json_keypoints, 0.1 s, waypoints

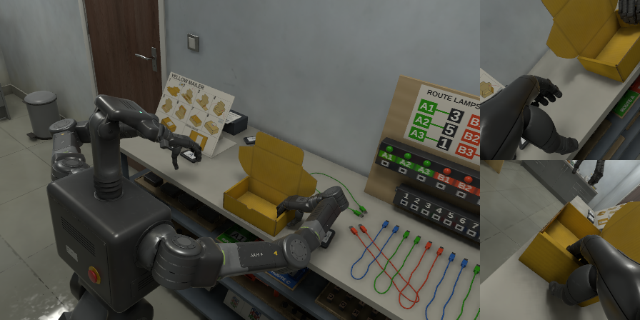R 579 -188 880, -4 25 -97, -15 95 26, 20, tips 15 29 124, 21 65 125, 4 65 125, -12 65 121, -27 67 109. L 471 208 1001, 16 -7 -98, -91 38 -17, 74, tips 15 -2 125, 21 -91 125, 4 -91 125, -13 -92 122, -26 -90 109. Base. Camera -365 -675 1805, 67 51 -54, 64 -77 7
{"right": {"points": [584.1, -218.3, 996.0, 582.1, -207.1, 874.9, 576.0, -168.6, 885.3], "thumb": [14.6, 29.2, 124.2], "index": [20.9, 64.5, 125.1], "middle": [3.8, 64.6, 125.3], "ring": [-12.2, 64.9, 121.4], "little": [-27.3, 66.9, 109.4]}, "left": {"points": [451.7, 216.0, 1119.2, 428.1, 225.7, 992.9, 513.8, 190.4, 1009.2], "thumb": [14.9, -2.1, 124.7], "index": [21.2, -91.2, 125.3], "middle": [4.1, -91.3, 125.2], "ring": [-13.0, -91.8, 122.0], "little": [-26.5, -89.8, 108.9]}, "base": [0.0, 0.0, 0.000]}

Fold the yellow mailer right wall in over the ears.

{"right": {"points": [583.0, -220.5, 996.7, 580.6, -208.0, 875.8, 575.0, -170.6, 886.1], "thumb": [14.9, 30.2, 123.6], "index": [20.7, 64.5, 125.4], "middle": [3.9, 64.2, 124.7], "ring": [-12.1, 63.5, 121.0], "little": [-28.1, 67.1, 109.4]}, "left": {"points": [451.6, 216.6, 1118.9, 428.3, 226.1, 992.6, 513.4, 191.0, 1008.9], "thumb": [14.9, -2.0, 124.7], "index": [21.2, -91.4, 125.2], "middle": [4.2, -90.7, 125.2], "ring": [-12.9, -92.0, 121.9], "little": [-27.4, -92.3, 107.8]}, "base": [-0.4, -0.4, 0.000]}
